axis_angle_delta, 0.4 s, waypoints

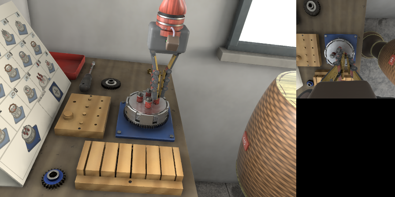R 477 7 933, 0 0 -100, -96 -28 0, 6. Base. Camera 432 552 1256, 11 -83 -55, -97 -20 12

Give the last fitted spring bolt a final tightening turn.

position: -0.6 0.0 -1.3; rotation: 0.01 -0.01 -1.00 11.5; gripper: 0.0
base: 0.0 0.0 0.0
